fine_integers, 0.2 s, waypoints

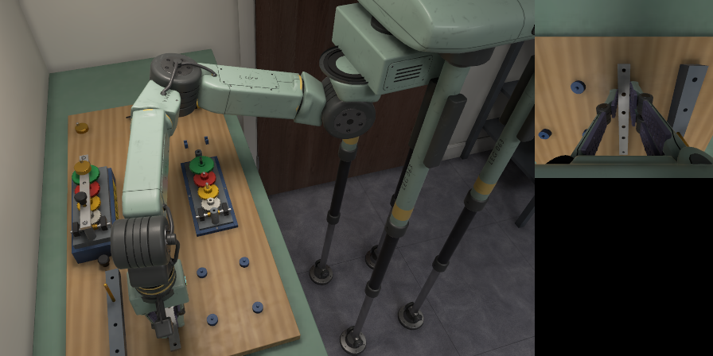R 681 284 38, 0 0 -100, 100 -5 0, 17. Base. Camera 634 658 791, -22 -63 -74, -95 33 1
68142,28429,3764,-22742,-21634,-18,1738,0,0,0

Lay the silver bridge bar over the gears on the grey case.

68110,28334,5164,-22836,-21535,-19,783,-8,-5,1
